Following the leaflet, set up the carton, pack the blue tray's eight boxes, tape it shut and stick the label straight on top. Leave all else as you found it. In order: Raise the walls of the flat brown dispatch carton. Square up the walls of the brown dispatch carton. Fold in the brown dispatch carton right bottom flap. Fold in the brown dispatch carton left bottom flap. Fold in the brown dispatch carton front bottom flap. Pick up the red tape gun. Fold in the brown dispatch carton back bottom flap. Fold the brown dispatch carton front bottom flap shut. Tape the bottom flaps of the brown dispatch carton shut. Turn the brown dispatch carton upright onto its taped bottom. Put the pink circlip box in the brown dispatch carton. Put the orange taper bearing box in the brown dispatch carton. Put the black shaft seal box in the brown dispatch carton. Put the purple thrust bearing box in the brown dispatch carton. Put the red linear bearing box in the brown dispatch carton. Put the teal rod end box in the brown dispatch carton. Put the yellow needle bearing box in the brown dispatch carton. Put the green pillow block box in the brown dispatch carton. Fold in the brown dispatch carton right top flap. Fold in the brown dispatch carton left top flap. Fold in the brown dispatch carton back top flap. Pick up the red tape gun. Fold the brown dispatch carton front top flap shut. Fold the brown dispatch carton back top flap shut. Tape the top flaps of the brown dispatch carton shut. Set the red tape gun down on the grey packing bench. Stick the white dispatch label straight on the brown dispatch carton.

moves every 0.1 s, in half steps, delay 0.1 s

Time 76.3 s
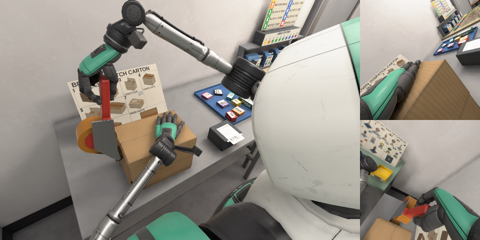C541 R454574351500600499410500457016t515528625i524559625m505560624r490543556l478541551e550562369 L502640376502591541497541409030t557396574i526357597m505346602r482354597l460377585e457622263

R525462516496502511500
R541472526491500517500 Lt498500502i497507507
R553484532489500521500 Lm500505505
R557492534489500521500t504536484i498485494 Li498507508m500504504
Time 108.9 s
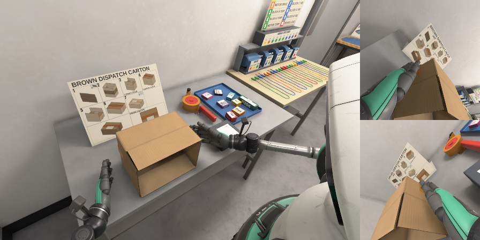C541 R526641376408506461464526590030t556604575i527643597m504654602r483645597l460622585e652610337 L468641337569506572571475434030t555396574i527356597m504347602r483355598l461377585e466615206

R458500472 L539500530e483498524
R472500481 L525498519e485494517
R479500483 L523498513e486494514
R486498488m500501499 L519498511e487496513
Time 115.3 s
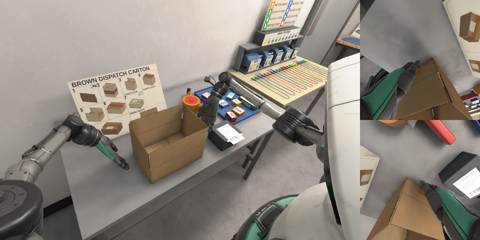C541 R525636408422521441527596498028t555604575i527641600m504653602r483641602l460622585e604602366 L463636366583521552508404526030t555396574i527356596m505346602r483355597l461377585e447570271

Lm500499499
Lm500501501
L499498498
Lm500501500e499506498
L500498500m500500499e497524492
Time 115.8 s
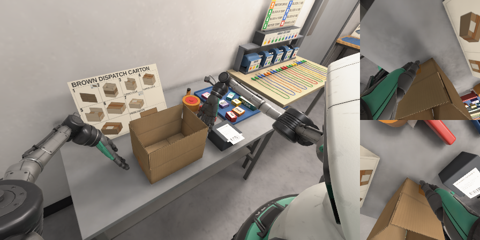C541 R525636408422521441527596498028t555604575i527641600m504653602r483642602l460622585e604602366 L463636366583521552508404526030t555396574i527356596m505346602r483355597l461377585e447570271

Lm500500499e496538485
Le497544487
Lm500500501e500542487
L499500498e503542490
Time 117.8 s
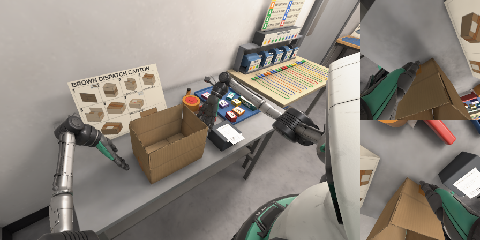C541 R525636408422521441527596498028t555604575i527641600m504653602r483642602l460622585e604602366 L463636367583521552508404526030t555396574i527356596m505347602r483355597l461377585e457605269

R491410543546456500500 L425490421519552534500
R490430539546456500500 L428492422519554534500
R491444537546456500500 L431490422519554534500
R494454538546456500500 L434490422519554534500
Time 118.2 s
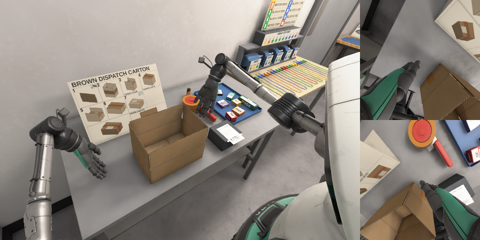C541 R524622416440539430522592533028t555604575i527641600m504653602r483642602l460623585e596589370 L450635351590535526534406507030t555396574i527356597m505347602r483355597l461377585e452600263

R494464538546456500500 L435490424519552534500
R494470538546456500500 L434490422517552535500
R493478536547454499500 L435490421518554536500
R492484535547454499500 L435492421519554534500
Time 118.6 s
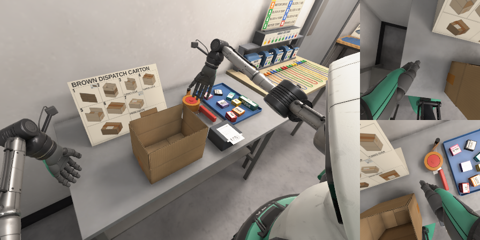C541 R524614424463562431506576565028t555604575i527641600m504653602r483642602l460623585e589579372 L436634334584555499553418478030t555396574i527356597m505347602r483355597l461377585e447596253

R492492535546456500500 L437492420519554534500
R493500533546456500500 L437490420519552534500
R494506535547456501500 L437490420519552534500
R495514532547456501500 L438492419519552534500
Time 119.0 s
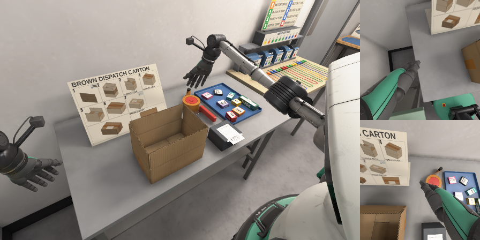C541 R523613432484583446481551584028t555604575i527641600m504653602r483642602l460623585e589577372 L421633317563575479556438446030t555396574i527356597m505347602r483355597l461377585e444593239

R495522532546456500500 L437492417519554534500e500466413
R495532532546456500500 L439492416517554535500
R498544532544456501500e537530499 L439492416517552535500
R498554530544458501500e539534498 L441494419518550532500
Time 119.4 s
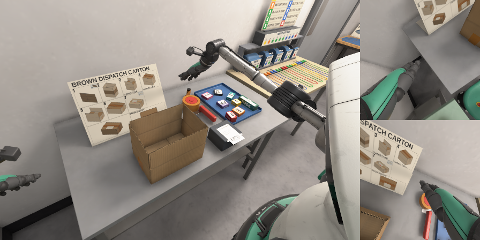C541 R522618440497596474453522586028t555604575i527641600m504653602r483642602l460623585e594581372 L407632299532590472542459419030t555396574i527356597m505347602r483355597l461377585e443586221

R500554523534466501500e532532495 L452494436515540526500
R498548514524478501500 L468496456511526517500
R499530508511490501500 L485500478505514509500
L494498492
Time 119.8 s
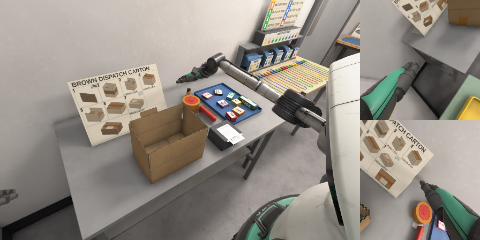C541 R522628446500600498433502574028t555604575i527641600m504653602r483642602l460623585e600587371 L396631286507597476523475406030t555396574i527356597m505347602r483355597l461377585e446577208

hold
R502500499500500500500
R502500499
hold
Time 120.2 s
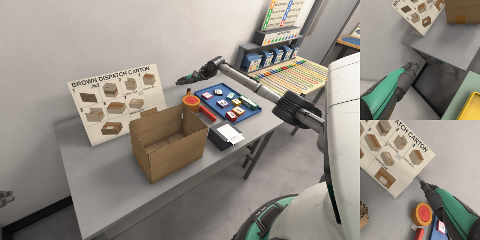C541 R522630446500600500432500573028t555604575i527641600m504653602r483642602l460623585e600588371 L395631285505597477521476405030t555396574i527356597m505347602r483355597l461377585e446576207

L501502502
R500502500 L503502500
hold
R500500500
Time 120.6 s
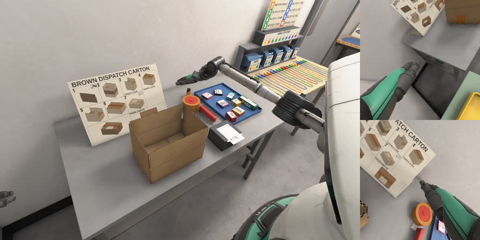C541 R522630446500600500432500573028t555604575i527641600m504653602r483642602l460623585e600588371 L396632285505597476521476405030t555396574i527356597m505347602r483355597l461377585e446576207

hold
L500500500
Rt503498501i500501499
Rt519481511i499493507m500494506r500495504l500499501
Rt521452530i498481516m501480516r502453519l502483512
Rt499425544i498471521m502463521r505411499l511441515
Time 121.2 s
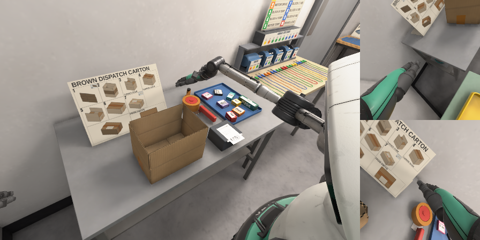C541 R522630446500600500432500573035t567594581i526637604m504649606r483637607l460621587e600588371 L396632285505597476521476405030t555396574i527356597m505347602r483355597l461377585e446576207

Rt456411539i498473517m502463516r506412460l517421485
Rt442431520m501477507r505452445l514441460
Rt460459503m500489501
Rt484482497i500498501l504499483
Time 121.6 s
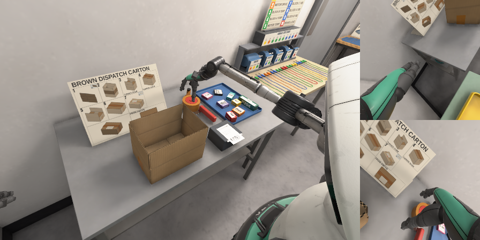C541 R522630446500600500432500573094t528499626i524607624m506610625r490540572l477539569e600588371 L396632285505597476521476405030t555396574i527356597m505347602r483355597l461377585e446576207

Rt491493498m500498500
B501498500
Rl501500499 B505490500
B510478500
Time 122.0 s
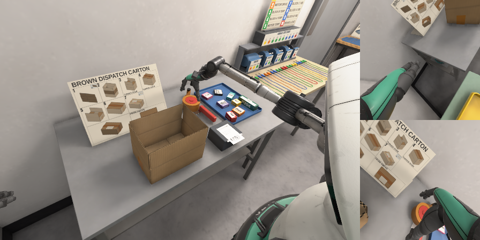C541 R522630446500600500432500573096t515488623i524606624m506607625r490540567l479539560e600588371 L396632285505597477521476405030t555396574i527356597m505347602r483355597l461377585e447576207

B516466500
B520457500
B524449500
B526443501
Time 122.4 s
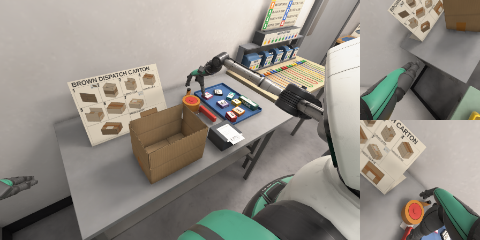C541 R531630461500600500432500573096t515488623i524606624m506607625r490540566l479539560e607588383 L404632300505597477521476405030t555396574i527356597m505347602r483355597l461377585e454576219

B528440501
B528440500
B527443500
B525447500
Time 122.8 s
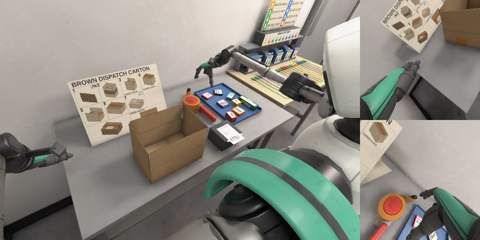C541 R544630485500600500432500573096t515488623i524606624m506607625r490540566l479539560e621588407 L418632324505597476521476405030t555396574i527356597m505347602r483355597l461377585e467576242

B522454500
B517463500
B512475501
B507486500
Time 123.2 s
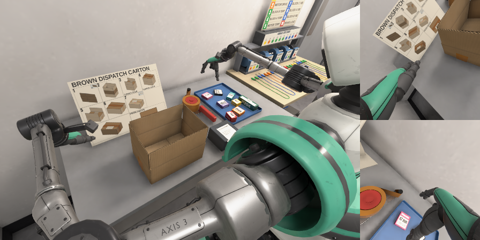C541 R554631503500600499432501573096t515488623i524606624m506607625r490540566l479539560e631588425 L428631341505597476521476405030t555396574i527356597m505347602r483355597l461377585e478576261

hold
hold
hold
hold
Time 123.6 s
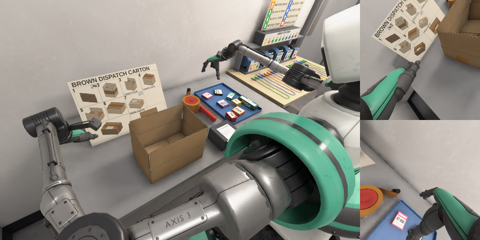C541 R555630504500600500432500573096t515488623i524606624m506607625r490540566l479539560e633588429 L429632342505597477521476405030t555396574i527356597m505347602r483355597l461377585e480576265

hold
R501502502 L501500502
R499512498e496524498 L499512498e498512501
R499530498e492552499 L499530498e498528501
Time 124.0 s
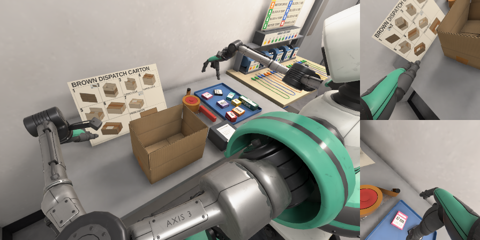C541 R555630504500600500432500573096t515488623i524606624m506607625r490540566l479539560e633588429 L429632343505597476521476405030t555396574i527356597m505347602r483355597l461377585e480576265

R499550498499500498500e492572499 L500548500499500498500e497540502
R498558501e493576501 L498556501e497542500
R498554501e494572502 L498552501e497536500
R501544502e498564504 L500542500e496528498
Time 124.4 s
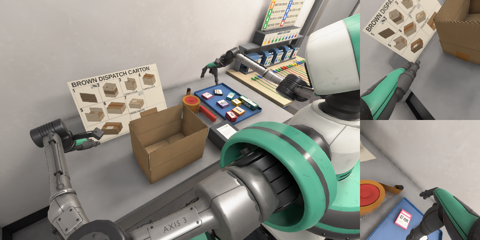C541 R555642504501600499432501573096t515488623i524606624m506607625r490540566l479539560e632601428 L429643343505597476521475405030t555396574i527356597m505347602r483355597l461377585e479583265

R500534500e498560504 L502536499e496522498
R502536499e498562504 L502538499e496520498
R500536500e498564504 L500536500e497514500
R500528500e497564505 L500528500e497506500
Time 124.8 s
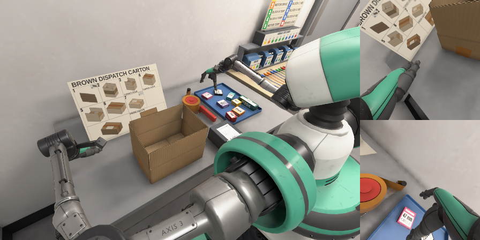C541 R555651504500600499432501573096t515488623i524606624m506607625r490540566l479539560e631618429 L429652343505597476521475405030t555396574i527356597m505347602r483355597l461377585e479589264

Re494552505 L500514500501500502500e499496498
R502496499501500502500 L502502499
hold
hold
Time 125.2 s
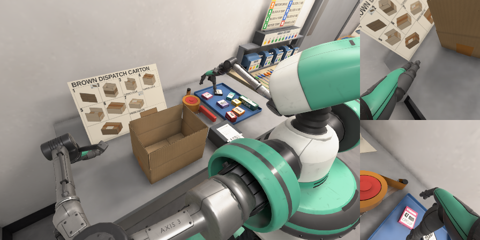C541 R555652504500600500432500573096t515488623i524606624m506607625r490540566l479539560e631625430 L429653343504597476521476405030t555396574i527356597m505347602r483355597l461377585e479589264

hold
hold
R500528500499500498500t500506501i500495501m500494500
R504548499t500512501i500489501m500489500
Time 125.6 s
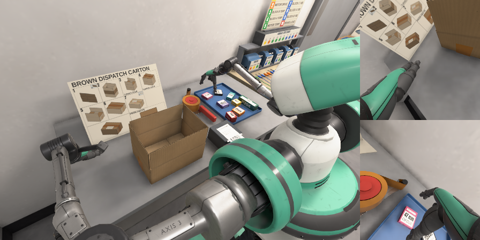C541 R555652504500600500432500573096t515488623i524606624m506606625r490540566l479539560e631625430 L429654343505597476521476405030t555396574i527356597m505347602r483355597l461377585e479588264

R504558499t500513501i500487501m500488500
R503554500t501511501i500489500m500488500
R500550500i500496500m500495500
R502544499i500497500m500495500
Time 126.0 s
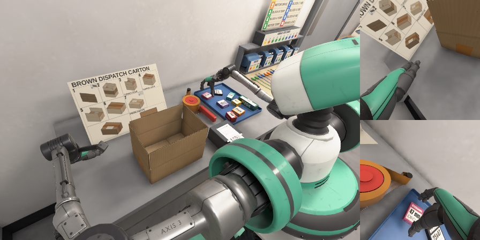C541 R556664504500600499432501573072t515503627i524590626m506591625r490540566l479539560e631628428 L429654343505597476521476405030t555396574i527356597m505347602r483355597l461377585e479589264

R500528500t500501498
R502516499t499498500i500496500m500495500r500500499
R500506500t499499500i500499500m500499500
Rt500503500m500499500
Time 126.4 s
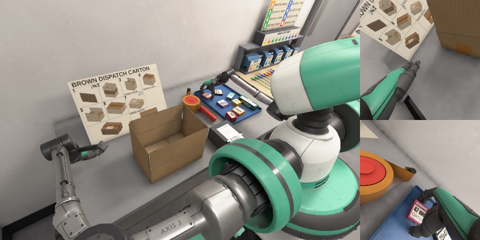C541 R556669504500600499432501573069t515504625i524587626m506587625r490540566l479539560e631630427 L429654343505597476521476405030t555396574i527356597m505347602r483355597l461377585e479589264

Rt500512500i500497500m500496500r500500498l500500498
Rt500501499i500498500m500499500r500500501l500499500
Rt500502500i500496500m500495500r500500501l500500501
Rt500502500i500496500m500495500l500500501
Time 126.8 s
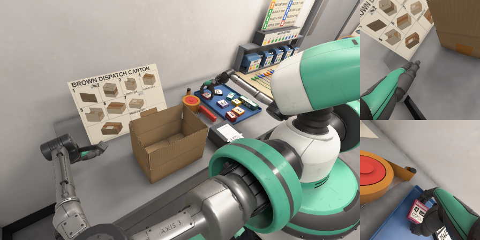C541 R556669504500600499432501573061t515509625i524585626m506585625r490540566l479539559e631630427 L429654343505597476521476405030t555396574i527356597m505347602r483355597l461377585e479589264

Rt500504500i500496500
Ri500495500m500495500
Rt500503500i500495500m500495500
Rt500504500i500495500m501500500
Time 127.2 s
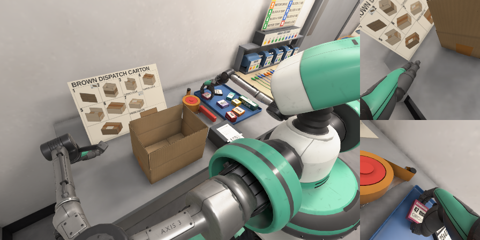C541 R556669504500600499432501573052t515512625i524579626m506579626r490540566l479539560e631630427 L429654343505597476521476405030t555396574i527356597m505347602r483355597l461377585e479589264

Rt500499500i500495500m500501500
Rt500506499i500497499m500496499r500500499l500500499
Rt501515498i499494499m500492498r500500497l500500497
R502498499t502522497i499491499m500490498l501500497
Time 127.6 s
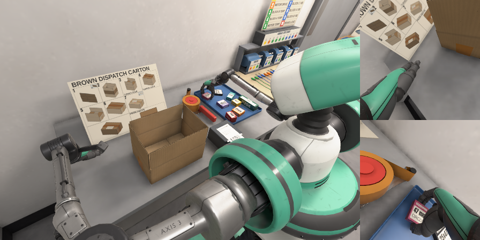C541 R556669504500600499432501573051t515512624i524577625m506578625r490540566l479539559e631630427 L429654343505597476521476405030t555396574i527356597m505347602r483355597l461377585e479589264

R502488499i499491499r500500497
R500474500t501521496i499489498m499488497r500500497l501501498
R498454501i499488498l500500498
R500444500r500500497l500500498
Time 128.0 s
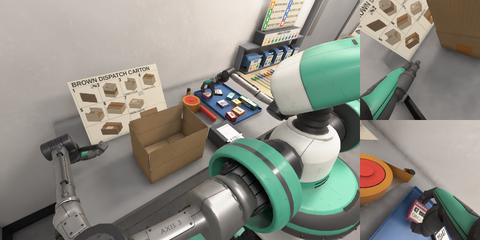C541 R556666504500600499432501573049t515513624i524577625m506577625r491540562l479540556e631630427 L429654343505597476521476405030t555396574i527356597m505347602r483355597l461377585e479589264

R500458500l500500498
Rm500489498r499500497l500501498
hold
hold
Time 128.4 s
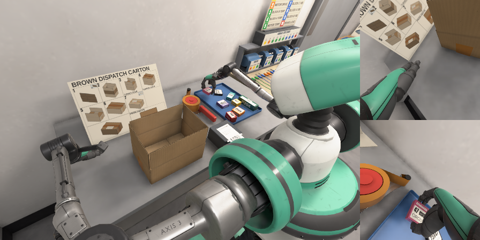C541 R556659504500600499432501573049t515513624i524577625m506577625r490540559l479540553e631627429 L429654342505597476521476405030t555396574i527356597m505347602r483355597l461377585e479589264

R490446480500492500500i499490498r500501499l500501498
R477398457500482500500
R460386430500470500500
R447412407499458498500r500501499
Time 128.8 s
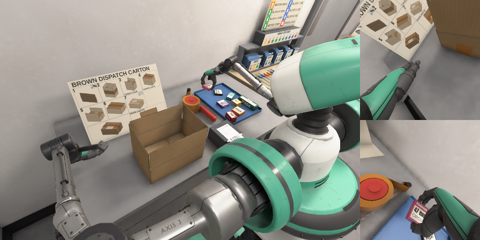C541 R552646498500600500426500567049t515513624i524577625m506577626r490541557l478541551e631625430 L429654343505597476521476405030t555396574i527356597m505347602r483355597l461377585e479589264

R439428393499450498500
R436436390500448500500
R437438387498448501500m500489497r500502499
R435436385497448500500
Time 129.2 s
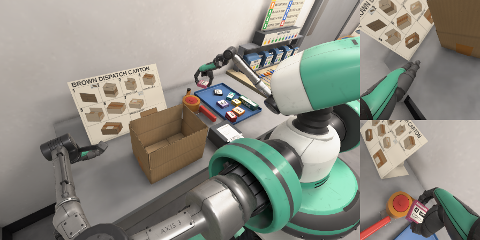C541 R540632477500600500408500538049t515513624i524577625m506577626r490542556l478541551e627623431 L429654343505597476521476405030t555396574i527356597m505347602r483355597l461377585e479589264

R435436385497448500500
R435438385497448500500
R434444384498450501500
R434450384498454501500
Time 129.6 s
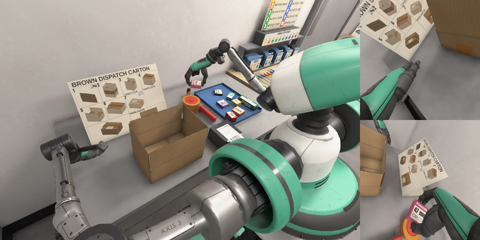C541 R527619453501600500400501502049t515513624i524577625m506577626r490543556l478541551e616619430 L429654343505597476521476405030t555396574i527356597m505347602r483355597l461377585e479589264

R433464380500460500500e436474484
R432476378500466500500e451466490
R431488376498470501500e465454497
R432496378497474500500e462454494
